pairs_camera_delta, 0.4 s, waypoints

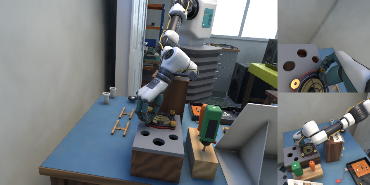R 35 90 655, -7 93 36, -83 14 -54, 8, tips 15 36 123, 24 59 125, 6 60 125, -9 42 57, -22 41 52. Base. Camera 456, 7 -93 -36

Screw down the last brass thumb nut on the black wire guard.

position x=+1 y=+1 z=-1 rotation rx=-0.5 ry=+7.2 rz=+2.7 grip=-8 thumb thumb_x=+2 thumb_y=+11 thumb_z=-3 index index_x=-2 index_y=-7 index_z=-2 middle middle_x=+0 middle_y=-5 middle_z=-2 ring ring_x=-1 ring_y=+1 ring_z=-1 little little_x=+0 little_y=+1 little_z=-1 | base forward=+0 left=+0 turn_left=+0.0
